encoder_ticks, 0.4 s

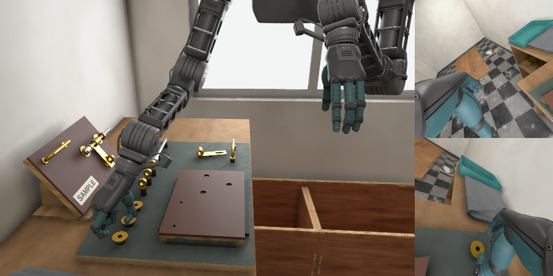R joints 10 19 4 71 -1 -47 30, 561 -472 51, 3 -2 -100, 85 -52 4, 28, tips 16 17 107, 16 76 108, 6 43 75, -10 40 66. L joints 20 -4 -38 110 -13 -99 34, 494 -10 319, 0 0 -100, -100 0 0, 96, tips 15 12 123, 21 -106 124, 4 -106 125, -13 -107 122. Torso joints 571. Camera 1132 -194 547, -91 -10 -41, -10 99 -2
2157,2266,2093,2853,2039,1511,2392,28,16,17,107,16,76,108,6,43,75,-10,40,66,2280,2006,1615,3304,1898,921,2436,96,15,12,123,21,-106,124,4,-106,125,-13,-107,122,571

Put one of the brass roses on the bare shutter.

2158,2262,2093,2840,2034,1524,2395,28,16,17,107,16,76,108,6,43,74,-10,40,67,2280,2006,1616,3304,1898,921,2436,96,15,12,123,21,-106,124,4,-106,125,-13,-107,122,570
